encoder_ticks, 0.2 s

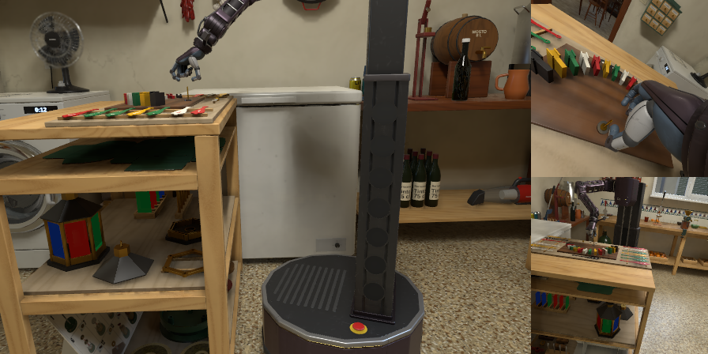R joints 82 25 -122 95 29 -41 103, 524 -14 912, -3 17 -98, 99 17 0, 24, tips 13 14 90, 13 65 91, 5 37 62, -8 34 56, -18 33 50. Torso joints 781. Base. Camera -140 1135 944, 31 -91 -27, -95 -32 -2
2984,2333,655,3129,2380,1577,3223,24,13,14,90,13,65,91,5,37,62,-8,34,56,-18,33,50,781,0,0,2048

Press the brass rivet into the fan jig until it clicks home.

2983,2333,656,3130,2378,1578,3223,21,14,18,90,14,60,91,5,37,63,-8,34,56,-18,33,50,781,0,0,2048
